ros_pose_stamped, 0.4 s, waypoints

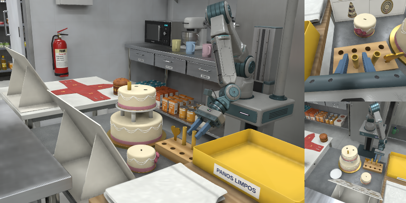R 593 220 101, 80 -3 -61, -4 -100 0, 34. Base. Camera 1372 990 557, -57 -77 -29, -81 59 2
pose: {position: {x: 0.5930, y: 0.2204, z: 0.1006}, orientation: {x: 0.896, y: -0.016, z: 0.444, w: 0.010}}
gripper: {position: 0.0344}
base: {forward: 0.0000, left: 0.0000, turn_left: 0.000}

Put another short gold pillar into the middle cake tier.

pose: {position: {x: 0.5929, y: 0.2202, z: 0.1004}, orientation: {x: 0.896, y: -0.016, z: 0.444, w: 0.010}}
gripper: {position: 0.0004}
